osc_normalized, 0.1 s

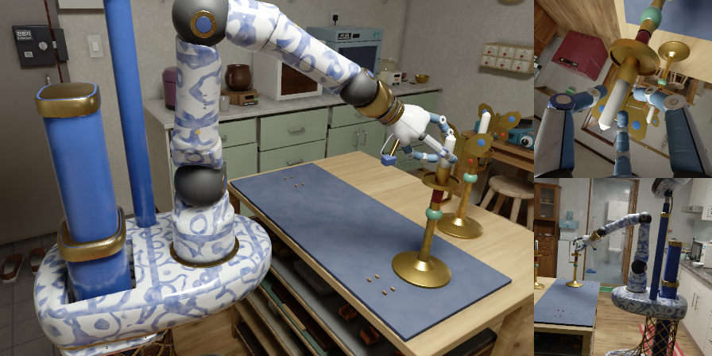R 566 -142 1104, 80 -21 -56, 27 96 3, 42, tips 0 -34 147, 22 13 146, -23 13 147. Base. Camera -70 -757 1410, 31 85 -43, 94 -34 2

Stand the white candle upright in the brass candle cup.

[-0.016, 0.008, 0.012, 0.000, 0.000, 0.000, 0.38, 0.000, 0.000, 0.000, 0.024, 0.015, 0.000, -0.021, 0.012, 0.000, 0.000, 0.000, 0.000]
